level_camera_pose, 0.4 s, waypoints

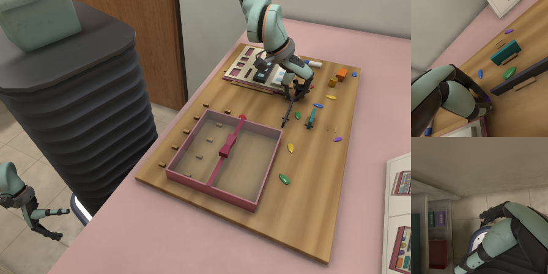R -427 704 312, 88 47 -3, -44 80 -41, 81, tips 13 -10 103, 18 89 104, 3 90 105. L 216 426 524, 1 100 0, -99 1 17, 4, tips 13 -27 104, 13 -51 105, 6 -37 60. Base. Camera 1255, -2 74 67, 100 2 0
R393676328588547497456580459081t500500500i500500500m500500500 L554607381501600500401501517004t500500500i500500500m500500500 B500500500

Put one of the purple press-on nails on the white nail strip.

R393676328588547498457580459081 L551607381500600500403500526002t500498500i500503499
